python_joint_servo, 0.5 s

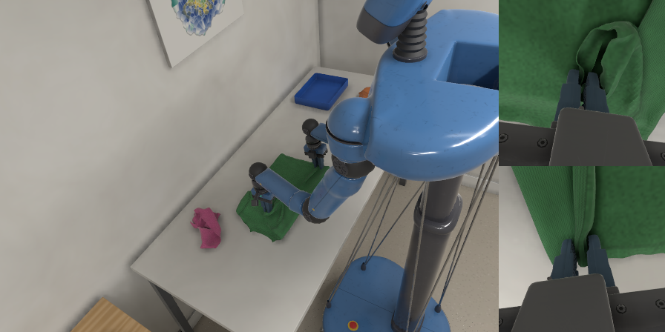R joints 7 4 91 -1 -103 -98, 428 -262 824, -14 0 -99, 99 1 -14, 17. L joints -18 18 73 1 -94 -71, 512 71 826, -5 0 -100, -100 -1 5, 9. Torso joints 750. Base. Camera -175 901 2086, 49 -55 -68, -83 -54 -16
right.servo_j([0.120, 0.070, 1.587, -0.020, -1.795, -1.705])
right.gripper.move(0.017)
left.servo_j([-0.315, 0.316, 1.273, 0.015, -1.635, -1.247])
left.gripper.move(0.009)
torso.move(0.750)
base.move(0.000, 0.000, 0.000)

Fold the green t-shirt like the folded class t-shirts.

right.servo_j([0.123, 0.063, 1.592, -0.015, -1.765, -1.708])
right.gripper.move(0.022)
left.servo_j([-0.312, 0.329, 1.249, 0.015, -1.625, -1.251])
left.gripper.move(0.022)
